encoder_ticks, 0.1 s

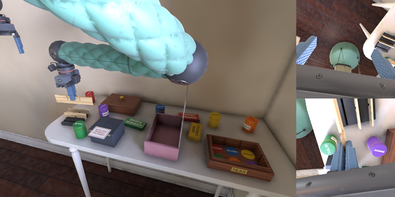R joints 44 47 -70 117 56 -89 -17, 607 -178 170, 1 0 -100, 99 -15 1, 4. L joints 58 39 -61 106 68 -103 59, 750 157 351, 0 0 -100, 0 -100 0, 110. Torso joints 890. Base. Camera -23 -516 505, 88 -2 -47, -1 -100 1
2551,2587,1250,3384,2681,1035,1855,4,2711,2490,1353,3259,2822,873,2715,110,890,0,0,2048

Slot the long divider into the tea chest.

2554,2655,1276,3429,2723,1031,1840,0,2712,2490,1353,3258,2822,873,2715,110,890,0,0,2048
